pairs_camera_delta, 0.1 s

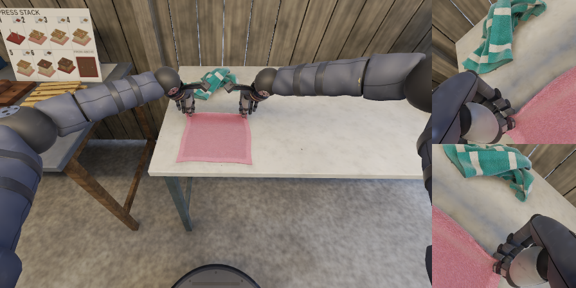R 106 -122 701, -5 64 77, -9 -77 63, 0, tips 15 38 125, 22 52 126, 5 51 127, -13 48 121, -27 49 110. L -99 -126 705, 5 64 77, -9 77 -63, 0, tips 15 -38 124, 21 -53 126, 2 -49 125, -13 -47 122, -27 -49 109. Base. Head 0 49. Camera 485, 0 -66 -75

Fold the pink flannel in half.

R: position x=+0 y=-4 z=-18 rotation rx=+1.9 ry=+0.0 rz=+0.0 thumb thumb_x=+5 thumb_y=+42 thumb_z=-24 index index_x=-3 index_y=-25 index_z=-13 middle middle_x=+0 middle_y=-16 middle_z=-9 ring ring_x=+0 ring_y=+0 ring_z=+0 little little_x=+0 little_y=+0 little_z=+0 | L: position x=+0 y=-5 z=-18 rotation rx=+1.5 ry=-0.1 rz=-0.2 thumb thumb_x=+6 thumb_y=-41 thumb_z=-23 index index_x=-3 index_y=+25 index_z=-13 middle middle_x=+3 middle_y=+10 middle_z=-6 little little_x=+0 little_y=+0 little_z=+0 | base forward=+0 left=+0 turn_left=+0.0
